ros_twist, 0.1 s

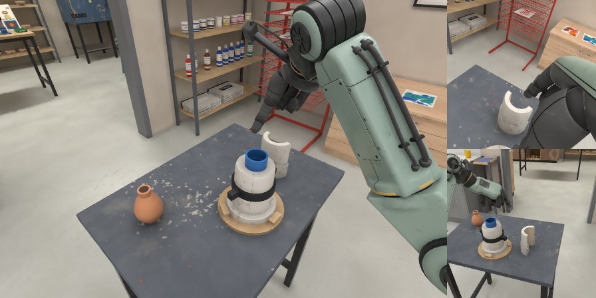R 502 -71 1107, 35 10 -93, 27 -96 0, 75, tips 20 -8 149, 19 120 150, 8 53 90, -14 49 79. Base. Camera 211 344 1364, 59 -55 -59, -68 -74 1

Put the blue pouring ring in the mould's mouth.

finished: true
